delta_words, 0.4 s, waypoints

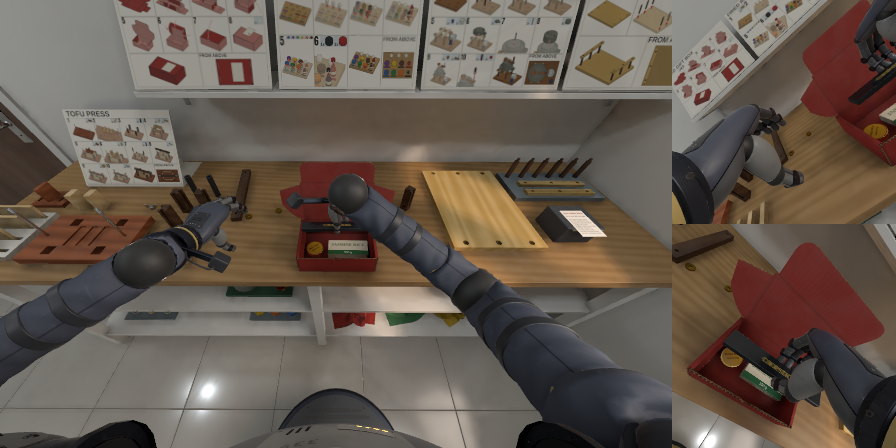R 4 465 421, 2 100 0, -6 0 100, 22, tips 16 27 124, 22 63 125, 5 63 125, -12 62 122, -28 60 109. L -244 425 369, 8 88 46, -16 47 -87, 81, tips 15 1 124, 21 -95 125, 4 -94 125, -12 -95 122, -27 -96 107. Base. Head 0 48. Camera 1472, 0 74 67, 100 0 0

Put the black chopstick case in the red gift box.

R left 1 down 68 away 28 cw 1 tipleft 1 close 15t501533487i499482493m500490496r500496498 L right 1 open 1t500501500i500500500m500499500r500500500l500500500 B500500500 E501500
